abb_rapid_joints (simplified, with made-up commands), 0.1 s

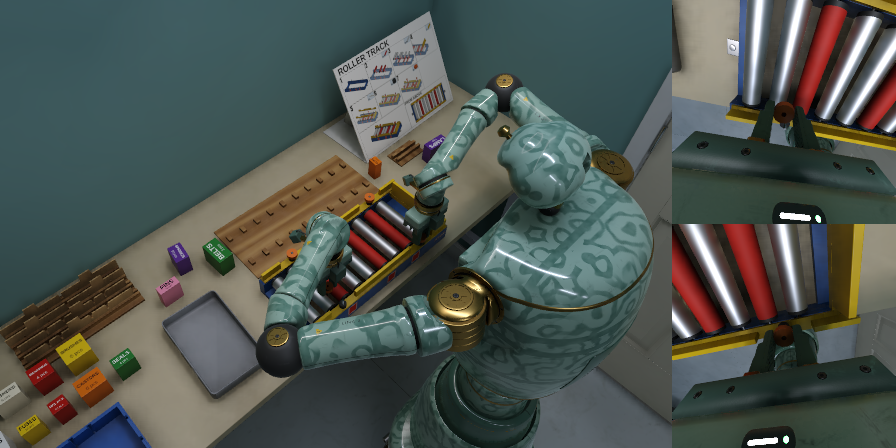R joints 101 17 -108 119 -121 87 -103, 338 -30 936, 0 0 -100, 0 -100 0, 25. L joints 85 62 -87 126 114 -106 98, 382 257 955, 0 1 -100, 0 -100 -1, 26. Torso joints 338. Base. Camera -160 758 2134, 44 -43 -79, -68 -73 1
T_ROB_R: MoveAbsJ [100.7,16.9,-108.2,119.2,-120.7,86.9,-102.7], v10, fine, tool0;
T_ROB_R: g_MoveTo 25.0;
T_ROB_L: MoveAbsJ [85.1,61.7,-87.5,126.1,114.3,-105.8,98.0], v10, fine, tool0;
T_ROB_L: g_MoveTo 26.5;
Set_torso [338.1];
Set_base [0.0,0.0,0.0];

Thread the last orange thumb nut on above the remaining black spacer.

T_ROB_R: MoveAbsJ [100.3,16.9,-108.5,118.9,-121.2,86.6,-102.6], v20, fine, tool0;
T_ROB_R: g_MoveTo 0.0;
T_ROB_L: MoveAbsJ [85.1,61.6,-87.5,126.0,114.4,-105.9,97.9], v10, fine, tool0;
T_ROB_L: g_MoveTo 0.0;
Set_base [0.0,-0.1,0.0];
